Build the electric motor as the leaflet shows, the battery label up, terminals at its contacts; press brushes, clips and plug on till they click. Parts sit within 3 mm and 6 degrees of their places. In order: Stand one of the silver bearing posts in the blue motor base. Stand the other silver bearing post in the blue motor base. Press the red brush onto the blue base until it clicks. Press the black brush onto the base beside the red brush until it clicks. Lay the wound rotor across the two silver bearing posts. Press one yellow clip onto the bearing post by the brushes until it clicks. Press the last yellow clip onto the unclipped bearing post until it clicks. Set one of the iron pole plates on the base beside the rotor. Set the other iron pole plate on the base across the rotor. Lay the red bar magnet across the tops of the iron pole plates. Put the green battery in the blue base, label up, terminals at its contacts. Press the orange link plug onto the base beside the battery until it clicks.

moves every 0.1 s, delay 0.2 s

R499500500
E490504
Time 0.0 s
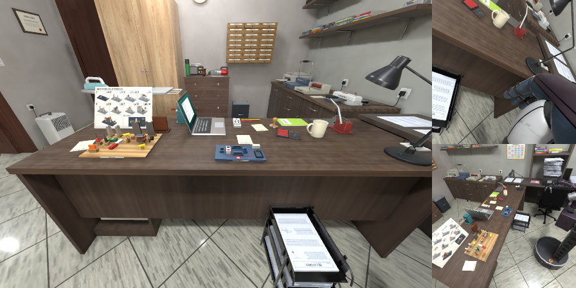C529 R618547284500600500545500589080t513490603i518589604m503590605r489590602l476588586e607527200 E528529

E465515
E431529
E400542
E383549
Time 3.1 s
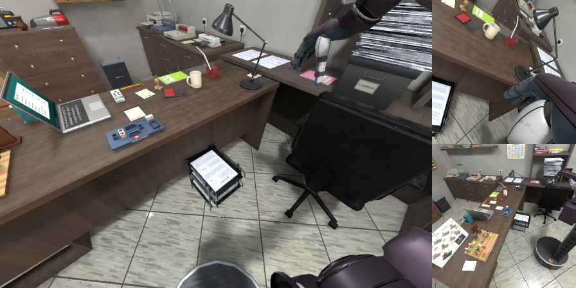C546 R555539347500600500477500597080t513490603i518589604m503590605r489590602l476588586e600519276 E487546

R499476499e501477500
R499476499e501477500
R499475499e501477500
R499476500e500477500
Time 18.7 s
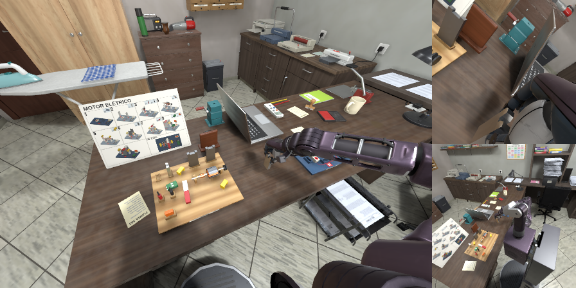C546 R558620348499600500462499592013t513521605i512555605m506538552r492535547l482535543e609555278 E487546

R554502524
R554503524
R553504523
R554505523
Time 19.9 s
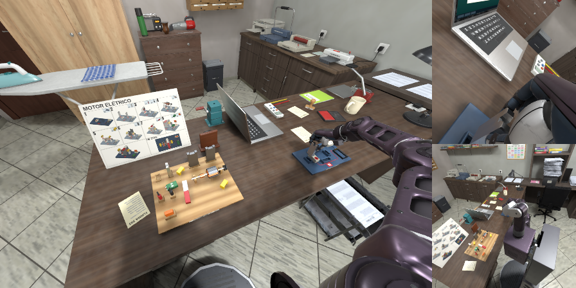C546 R612630371499600500463500593013t513521605i512555605m506538552r492535547l482535543e600564291 E487546

hold
hold
hold
hold
hold
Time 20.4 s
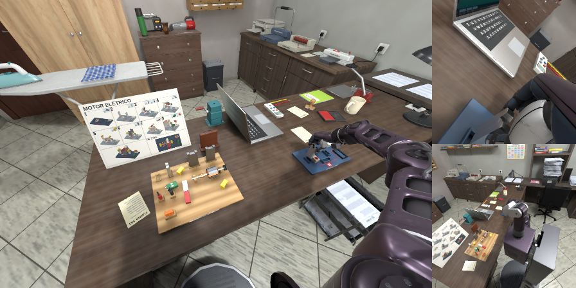C546 R612632370500600500463500593013t513521605i512555605m506538552r492535547l482535543e599566292 E487546

R498498499
hold
R498498499
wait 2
R500499496501500501500
R501499493503500502500
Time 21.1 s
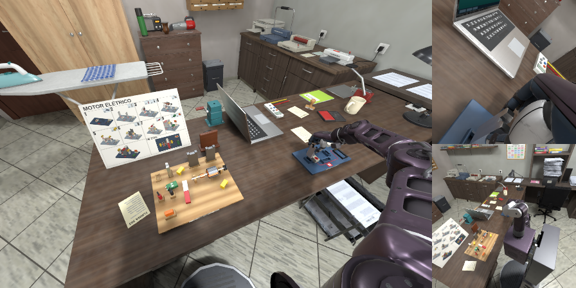C546 R612632370500600500463500593013t513521605i512555605m506538552r492535547l482535543e599565292 E487546

R502498492503500503500
R501497493503499502500
hold
hold
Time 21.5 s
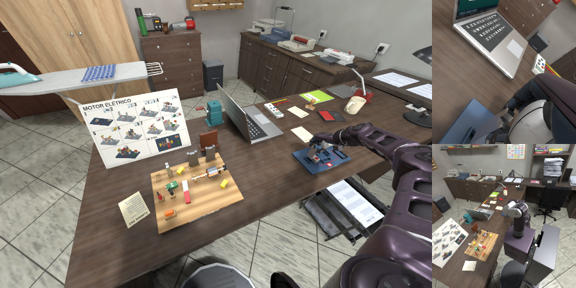C546 R612632369497600503463496593013t513521605i512555605m506538552r492535547l482535543e602565289 E487546

hold
R499499499
R499501499
R498504499
R498505499501501501500
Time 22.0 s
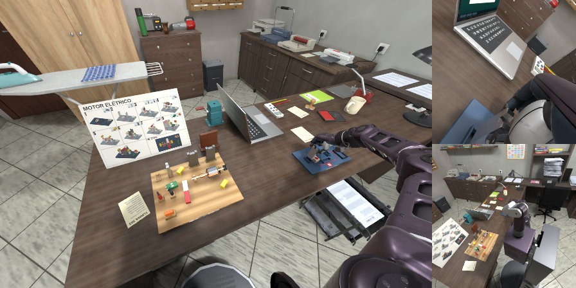C546 R613632368497600504462495592013t513521605i512555605m506538552r492535547l482535543e602565288 E487546

R498505499e500510499
R499505498
R499505498
R499505499
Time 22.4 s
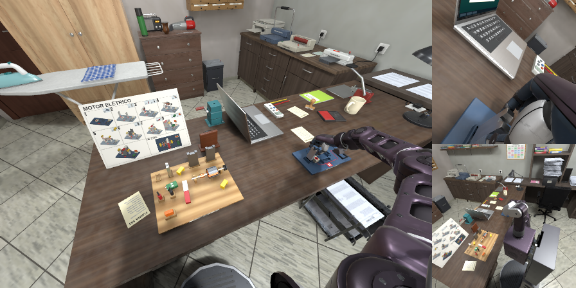C546 R612634368496600505463494593013t513521605i512555605m506538552r492535547l482535543e602568288 E487546

R498505500
R499505499
R499505499
R499504499
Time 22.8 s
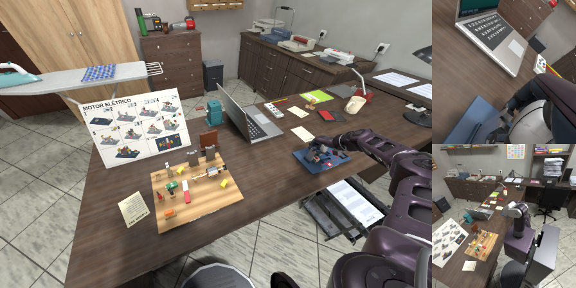C546 R612637368496600505463494593013t513521605i512555605m506538552r492535547l482535543e601569288 E487546

R499504499e497508501
hold
hold
hold
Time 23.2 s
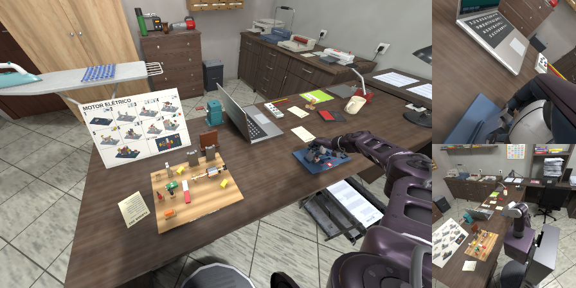C546 R612639368496600505463493593013t513521604i512555605m506538552r492535547l482535543e600572289 E487546

Rt502523492i504478492r500501500
Rt500508498i501492498r500501500
R499499499t500499500i500501500r500499500
Rt500497500i500503500r500499500
R499498499t500495500i500504500
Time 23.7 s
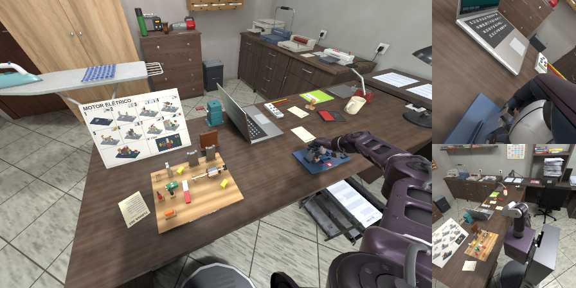C546 R612639368496600505463494593014t513520604i512557605m506538552r492536547l482535543e600572289 E487546

R498497499t500490500i500510500m500499504r500499503l500500502
R498490499t500492500m500500505l500499503
R498484498t500495500i500506500m500500505r500499506l501498505
R494481496t500499500i500501500m500500505l500499503
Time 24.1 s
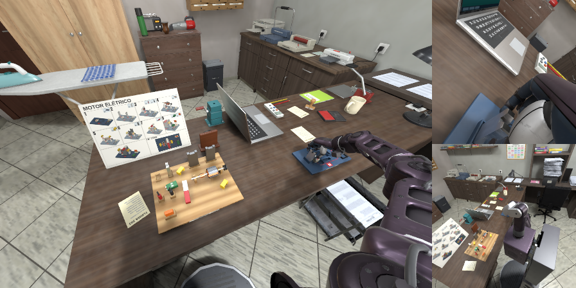C546 R612637368496600505463494593026t513512605i512566606m506538555r492534549l482535544e601571288 E487546

R488483492t500501500m500499504l500500503
R475486487m500499504r500500502l500500501
R463488482l500500501
R453490478499499500500r500500502l501499502
